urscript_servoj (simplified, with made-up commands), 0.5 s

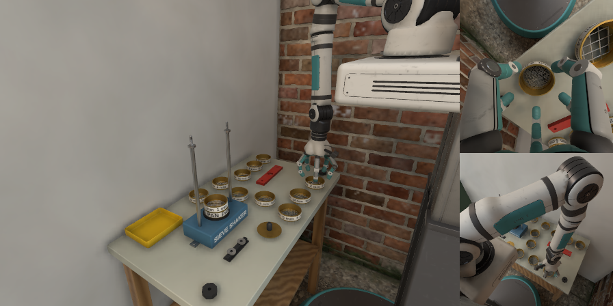R joints 39 67 120 -1 -7 -38, 316 -204 60, 0 0 -100, 100 1 0, 89, tips 0 -53 146, 50 -17 146, 31 43 146, -31 43 147, -50 -17 146. Torso joints 890. Base. Camera 20 763 543, 56 -74 -37, -81 -59 -4
servoj([0.6764, 1.1740, 2.0965, -0.0110, -0.1263, -0.6709])
rq_move(111)
set_thumb([0.000, -0.053, 0.146])
set_index([0.050, -0.017, 0.146])
set_middle([0.031, 0.043, 0.146])
set_ring([-0.031, 0.043, 0.147])
set_little([-0.050, -0.017, 0.146])
set_torso([0.890])
set_base([0.000, 0.000, 0.0000])

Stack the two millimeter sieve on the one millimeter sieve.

servoj([0.6738, 1.2533, 2.0344, -0.0092, -0.1434, -0.6700])
rq_move(127)
set_thumb([0.000, -0.048, 0.146])
set_index([0.046, -0.015, 0.146])
set_middle([0.028, 0.038, 0.146])
set_ring([-0.028, 0.039, 0.147])
set_little([-0.042, -0.014, 0.146])
set_base([0.000, 0.000, 0.0001])
